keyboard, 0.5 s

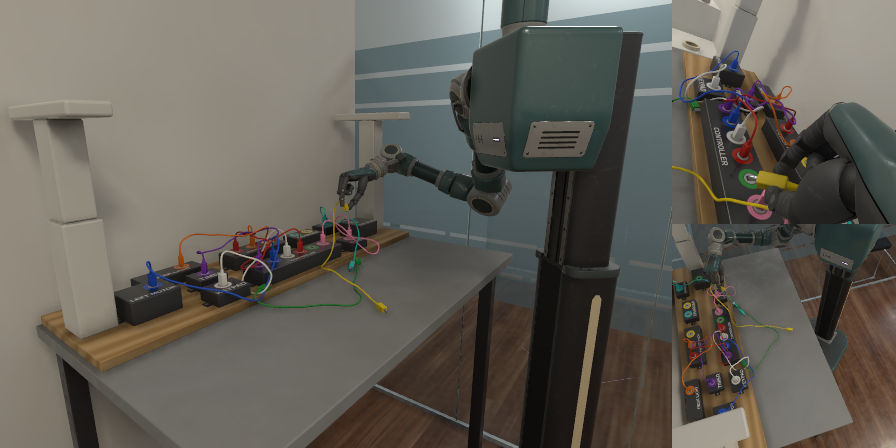R 28 223 1188, -31 88 -37, -86 -43 -29, 1, tips 15 35 124, 16 59 126, 7 44 65, -10 42 58, -22 41 53. Base. Camera 402, 0 23 97, 100 1 0

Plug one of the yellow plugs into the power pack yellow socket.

> a71 r10 s3 i14 q12 j10 x1 thumb 0 3 0 index 0 -2 -1 middle 0 0 -1 ring 0 0 -1 little 1 0 -1
